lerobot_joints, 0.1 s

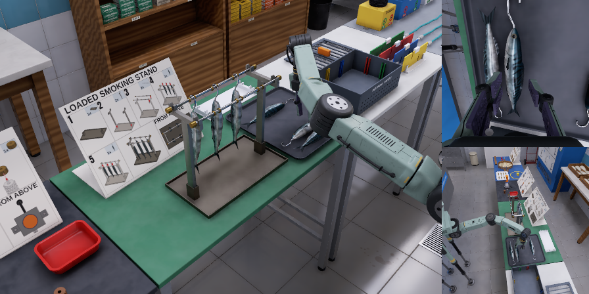R joints 6 104 94 54 68 104 44, 730 -349 69, -20 6 -98, 94 -26 -21, 46. Torso joints 619. Base. Camera 315 933 947, 41 -68 -61, -87 -50 -2
{"j1.pos": 5.9, "j2.pos": 103.8, "j3.pos": 94.1, "j4.pos": 54.0, "j5.pos": 67.8, "j6.pos": 103.5, "j7.pos": 44.4, "grip.pos": 38, "t1.pos": 618.5, "forward.pos": 0.0, "left.pos": 0.0, "turn_left.pos": 0.0}

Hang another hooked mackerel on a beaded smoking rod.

{"j1.pos": 5.1, "j2.pos": 103.1, "j3.pos": 94.2, "j4.pos": 55.5, "j5.pos": 68.1, "j6.pos": 102.5, "j7.pos": 43.9, "grip.pos": 38, "t1.pos": 618.5, "forward.pos": -0.1, "left.pos": 0.1, "turn_left.pos": 0.0}
